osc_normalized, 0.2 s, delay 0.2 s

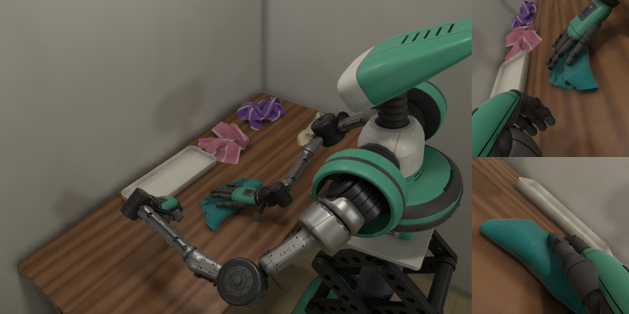R 456 109 764, 32 1 -95, 95 5 32, 31, tips 56 102 77, 27 143 97, 5 154 102, -17 142 102, -40 123 85. L 526 332 869, 2 -1 -100, -25 97 -1, 51, tips 14 -14 124, 20 -79 126, 4 -80 125, -13 -80 122, -28 -82 109. Base. Camera -70 814 1708, 46 -63 -62, -83 -56 -4

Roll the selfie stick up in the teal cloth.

[-0.101, -0.103, 0.025, -0.003, 0.009, -0.034, 0.38, 0.000, 0.000, 0.000, 0.000, 0.000, 0.000, 0.000, 0.000, 0.000, 0.000, 0.000, 0.000, 0.000, 0.000, 0.000, 0.000, 0.000, 0.000, 0.000, 0.000, 0.000, -0.06, 0.000, 0.000, 0.000, 0.000, 0.000, 0.000, 0.000, 0.000, 0.000, 0.000, 0.000, 0.000, 0.000, 0.000, 0.000, 0.000, 0.000, 0.000]
